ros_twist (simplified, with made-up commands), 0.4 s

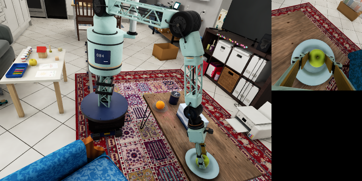R 724 744 15, 34 37 -86, 86 -49 13, 72. Base. Camera 1324 237 887, -83 4 -56, -3 99 12

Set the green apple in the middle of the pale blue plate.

twist: {linear: {x: -0.001, y: 0.000, z: -0.002}, angular: {x: 0.01, y: 0.00, z: 0.00}}
gripper: {position: 0.087}
cmd_vel: {linear: {x: 0.000, y: 0.000}, angular: {z: 0.000}}
